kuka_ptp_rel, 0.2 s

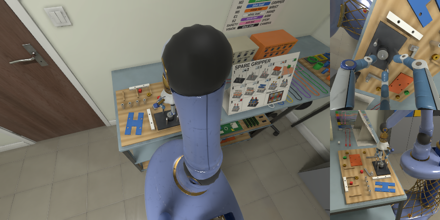R joints -42 13 -46 131 16 40 -15, 386 3 126, 1 2 -100, 100 -1 1, 44, tips 0 -30 146, 27 15 146, -26 15 146. Torso joints 517. Base. Head -15 57. Camera 7 132 728, 52 -14 -84, -27 -96 0

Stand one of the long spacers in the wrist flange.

PTP_REL {A1 -1.72, A2 3.48, A3 -0.43, A4 -4.09, A5 3.36, A6 2.20, A7 1.30}
GRIP(44.6)
